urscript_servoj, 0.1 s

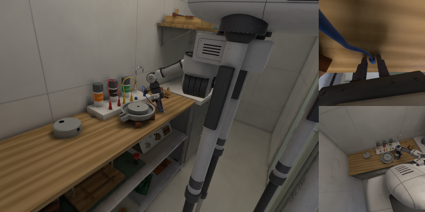R joints 80 102 -118 108 97 -81 6, 554 -272 822, -34 -10 -93, 30 -95 -1, 25. Torso joints 667. Base. Camera 29 607 1325, 47 -77 -43, -82 -56 10
servoj([1.4037, 1.7849, -2.0528, 1.8935, 1.6876, -1.4127, 0.0968])
rq_move(198)
set_torso([0.667])
set_base([0.000, 0.000, 0.0000])

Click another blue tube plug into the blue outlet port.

servoj([1.4004, 1.7714, -2.0625, 1.8873, 1.6741, -1.4052, 0.1015])
set_base([0.000, 0.000, 0.0001])
